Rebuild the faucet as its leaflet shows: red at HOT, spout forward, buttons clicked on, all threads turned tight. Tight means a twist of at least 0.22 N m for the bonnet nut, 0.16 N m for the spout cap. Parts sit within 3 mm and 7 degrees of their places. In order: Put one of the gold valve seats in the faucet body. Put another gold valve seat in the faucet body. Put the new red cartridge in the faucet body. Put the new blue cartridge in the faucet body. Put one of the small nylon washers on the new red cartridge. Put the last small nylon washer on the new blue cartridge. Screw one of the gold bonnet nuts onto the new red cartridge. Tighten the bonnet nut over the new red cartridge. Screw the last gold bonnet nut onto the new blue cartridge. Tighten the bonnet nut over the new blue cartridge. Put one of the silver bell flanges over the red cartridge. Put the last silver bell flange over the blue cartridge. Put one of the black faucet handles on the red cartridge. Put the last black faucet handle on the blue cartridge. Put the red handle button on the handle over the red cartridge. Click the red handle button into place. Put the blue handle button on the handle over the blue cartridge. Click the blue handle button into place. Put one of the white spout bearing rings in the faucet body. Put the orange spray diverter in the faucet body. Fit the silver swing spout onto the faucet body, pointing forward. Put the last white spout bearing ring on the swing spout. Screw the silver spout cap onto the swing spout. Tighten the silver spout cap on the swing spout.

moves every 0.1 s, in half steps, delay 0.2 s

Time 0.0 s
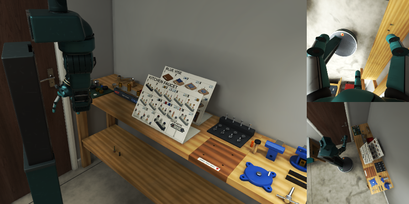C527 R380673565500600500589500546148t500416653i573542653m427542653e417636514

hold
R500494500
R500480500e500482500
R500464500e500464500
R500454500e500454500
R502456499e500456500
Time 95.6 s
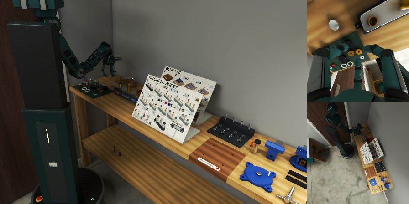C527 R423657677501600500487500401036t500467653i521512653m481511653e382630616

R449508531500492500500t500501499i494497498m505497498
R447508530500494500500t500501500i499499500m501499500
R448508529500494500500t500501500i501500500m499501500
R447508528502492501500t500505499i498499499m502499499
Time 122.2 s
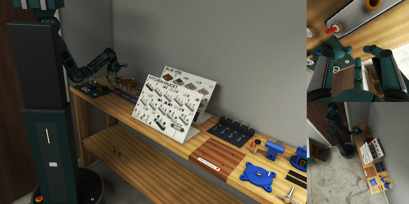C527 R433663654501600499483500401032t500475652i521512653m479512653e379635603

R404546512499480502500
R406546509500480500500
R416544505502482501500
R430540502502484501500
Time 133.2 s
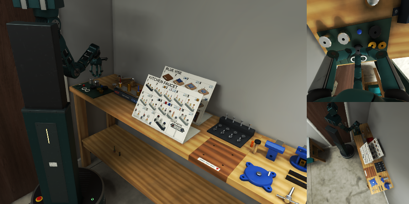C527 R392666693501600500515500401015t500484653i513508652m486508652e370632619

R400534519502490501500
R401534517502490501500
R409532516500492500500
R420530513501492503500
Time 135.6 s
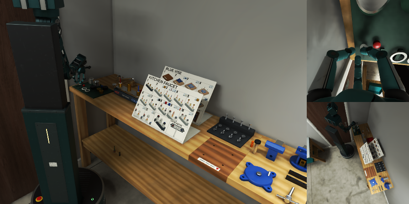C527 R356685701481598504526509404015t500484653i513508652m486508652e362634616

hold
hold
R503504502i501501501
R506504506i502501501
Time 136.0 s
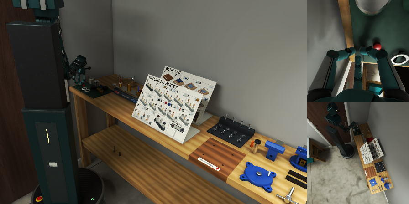C527 R356686701482598505526509404015t500484653i513507652m486508652e362634616

R508506510
R510506514
R512506515
R513506513i504502502
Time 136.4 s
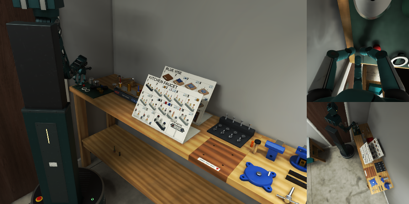C527 R357687702481598505526509404014t500484653i512507651m486508652e363633618

R513506513i505503502
R513504513
R514502516
R515498517i501501501
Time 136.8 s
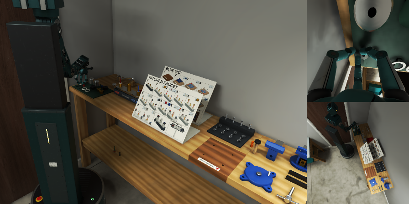C527 R360688705481598504526509404016t500484653i514508652m486508652e364632621

R515498517
R514500516
R511500512i499500500
R511500509
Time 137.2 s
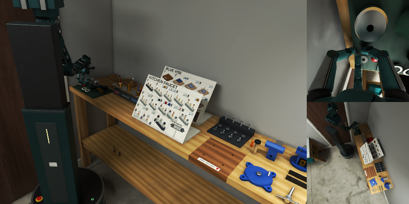C527 R363688709481598504526509404017t500484653i515509653m486508652e365630624

R506494506
R501486503
R500482500
R500484500
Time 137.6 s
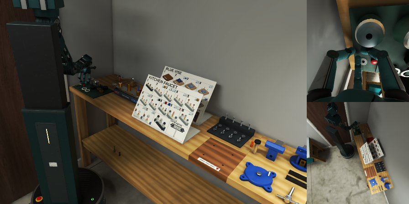C527 R364686710481598505526509404016t500484653i515508653m486508652e366629626

hold
R500496500
hold
hold
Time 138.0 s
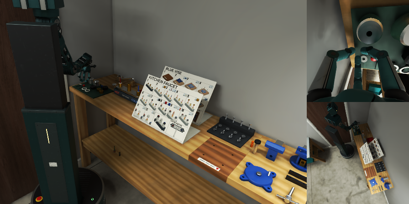C527 R364684710481598505526509404016t500484653i515508653m486508652e366629626

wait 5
R498490496
R497482491501498498500
R497486486506498487500
R494496484511496476500
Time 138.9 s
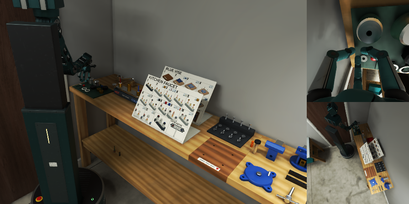C527 R364683710482598505526510404016t500484653i515508653m486508652e366630625

R492502483512496470500
R492502483512496467500
R494504484512496467500
R494506487512496470500
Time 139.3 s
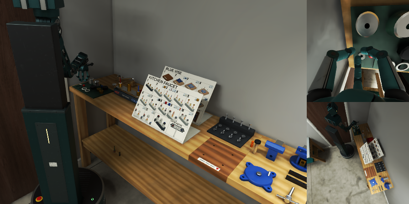C527 R364682706499599512530512405016t500484653i515508653m486508652e361633617

R497512491507496481500
R497518493
R499520497
R501518498
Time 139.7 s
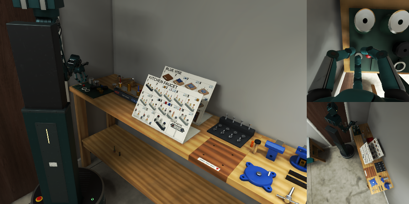C527 R363684704516597519535512407016t500484653i514508653m486508652e359635611

hold
hold
hold
hold
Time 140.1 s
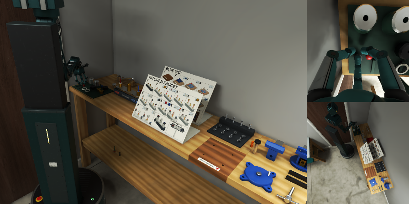C527 R363686704516597518535512407016t500484653i514508653m486508652e359635611

Rm499500501
R500502500
R500504500
hold
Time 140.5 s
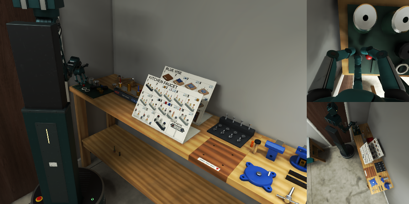C527 R363686704516597518535512407016t500484653i514508653m486508652e359635611

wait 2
Rm497502502
hold
Rm496502502
hold
Rm495503502
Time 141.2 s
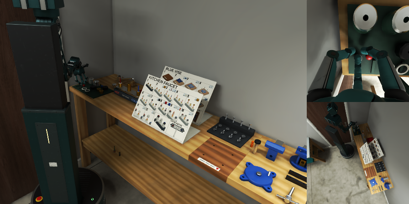C527 R363687704515597518535512407015t500484653i514508653m488507652e359635611

R500504500
hold
R498504499
Rm494503502
hold
Rm493504502
hold
Rm493504503
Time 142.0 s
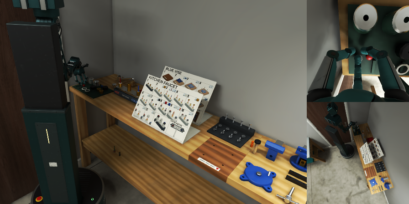C527 R363687704516597518535512407015t500484653i514508653m487507652e359635611

hold
R500504500m493504503
R502506501
R503508502
R506510506
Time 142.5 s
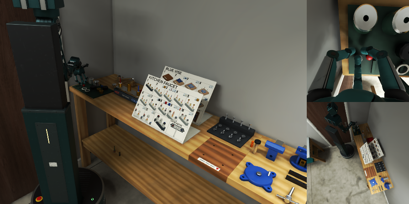C527 R363687704515597519535512407016t500484653i514508653m487508652e359635611

R507510507m493504504
R507510507m492504504
R507508507
R506508506
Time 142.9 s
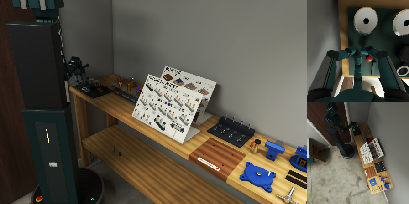C527 R364687705515597519535512407016t500484653i514508653m487508652e359635613

R507506507
R508506510
R511506512
R514508516
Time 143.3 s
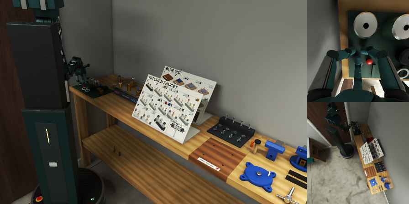C527 R366687707515597518535512407018t500484653i514508653m484509653e360634614

R514508516m497502502
R513508513
R511504509m498501502
R506498506
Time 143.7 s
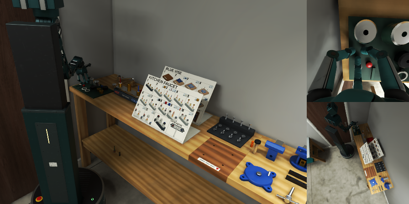C527 R367687709515597518535512407019t500484653i514508653m483510653e360633617

R503492502m499500501
R502488501
R502486501m503498499
Rm504498498
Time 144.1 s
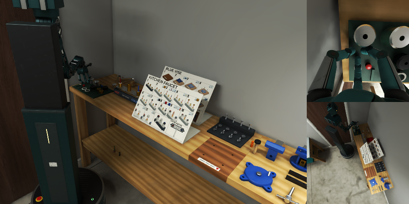C527 R369686710515597518535512407019t500484653i514508653m482510655e361633617

hold
hold
R497496498494498506500t500498500i501501500m499500499
R496494495487494513500t500497500i502501500m498501500
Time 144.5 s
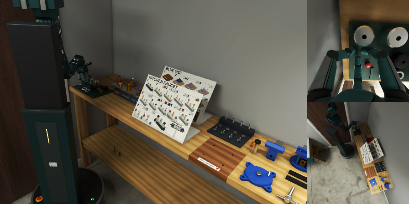C527 R369685710516597518535512407017t500484653i514508653m485508653e361633617

R494492494481492519500m498501500
R494492491477492521500
R492490490477490521500
R492492490476490523500
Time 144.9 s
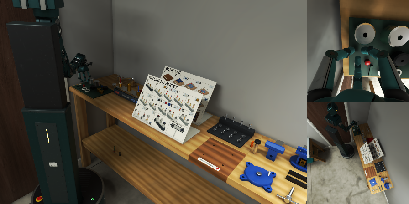C527 R367684709505599509538506408021t500481653i516509653m484509653e363631623

R491494492474490522500
R493496493474490522500
R492500490476490523500
R492500490476490523500
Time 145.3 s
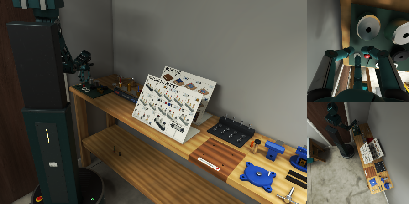C527 R365682706490599491545496411021t500481653i516509653m484509653e367626632

R494500491480490520500
R494498494483492515500
R496500495490496508500
hold
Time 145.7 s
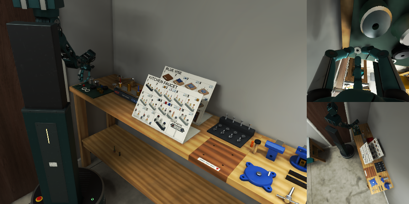C527 R363682704476593474552490415021t500481653i516509653m484509653e371619641

hold
hold
hold
hold
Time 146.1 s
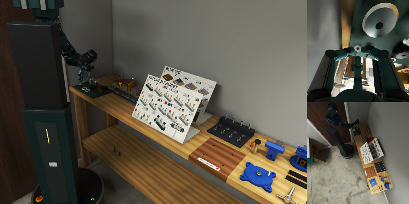C527 R363682703474592471553488416021t500481653i516509653m484509653e371619642

hold
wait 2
R497506498497500498500
R494514498494498494500
R492520497495498492500
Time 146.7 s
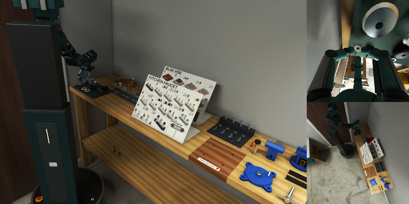C527 R363682703475592470553487416021t500481653i516509653m484509653e371618642

R492524495
R493520493
R496514495
R499506497500500500500
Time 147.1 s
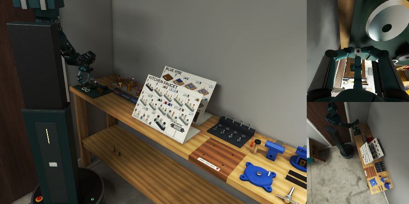C527 R361687702478592468553484417021t500481653i516509653m484509653e370618643

hold
hold
R500502500i501501500
Rt500503500i498499500m503498500
Rt500505500i496498500m505497500
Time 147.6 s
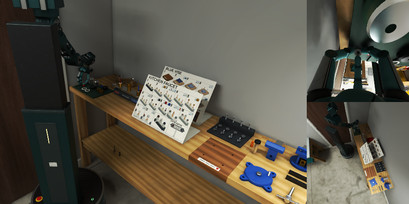C527 R361687702478592468553484417021t500481653i516509652m484509653e370618642

Rt500505500
Rt500505500i496498500m505497499
Rt500501500i499500500m503499499
Rt500505497i493496496m509495495
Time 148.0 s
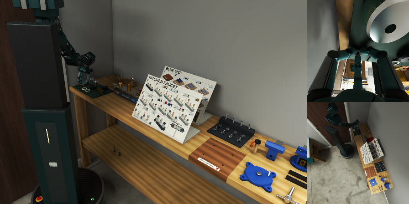C527 R361687702478592468553484417014t500486653i513508653m486508654e370618643

Ri492496495m510494495
Ri493496496m509495495
Rt500504498i492496496m509495495
Rt500505498i491495496m510494495
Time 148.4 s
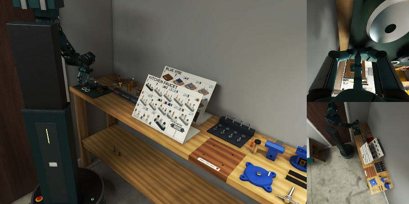C527 R361687702478592468553484417009t500488651i512507652m488507652e370618643

Rt500506498i490494495m511494494
Rt500507497i489494494m512493493
R500494500i488493493m513493493
R501488503t500508496i487492492m514492492
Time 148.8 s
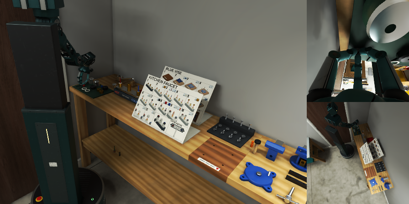C527 R361687702478592468553484417009t500488652i512507652m489507652e370618643

R502482504t500507497i489494494m511494494
R502482504t500507496i490494494m511494493
R502488501t500497503i504502503m497502503
Rt500500503i501500503m500500503
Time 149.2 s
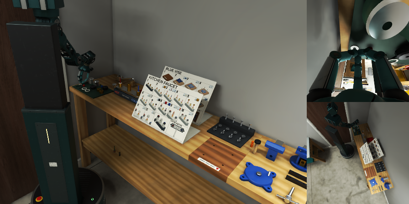C527 R361684702478592468553484417000t500492650i506504649m494503650e370618642

hold
Rt500504501i497499501m503498501
Rt500497500i502501500m497502500
Rt500492499i506503500m493504499
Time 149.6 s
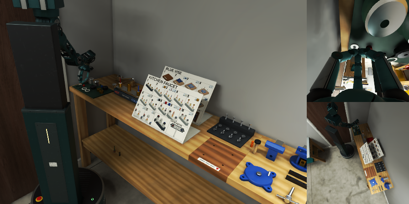C527 R361684702478592468553484417001t500491653i508505653m493504653e370618642

hold
hold
hold
hold
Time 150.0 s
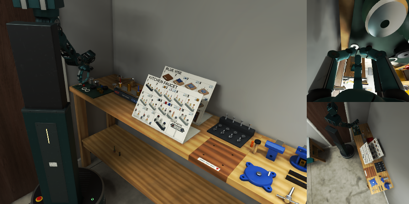C527 R361684702478592468553484417014t500484652i513508653m487508652e370618642

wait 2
R497498501506504494500t500498500i502501500m498501500
R494496498515510488500
R491494496521514482500
R488494497522514481500
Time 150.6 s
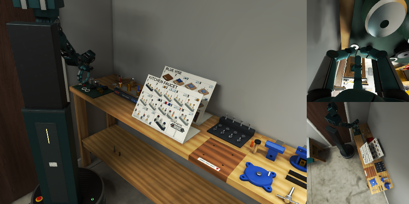C527 R361684703480594471551485416018t500483652i514508653m485509652e368622638

R488498497525516480500
R489504498525516480500
R491506499521514482500
R493504500517510485500
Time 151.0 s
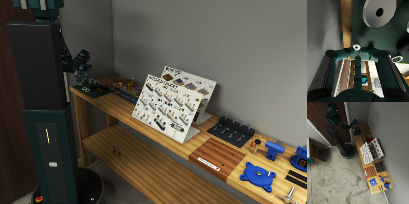C527 R359683702491599489540494408020t500482652i516509653m484509652e363630626

R496502500511506490500
hold
hold
hold
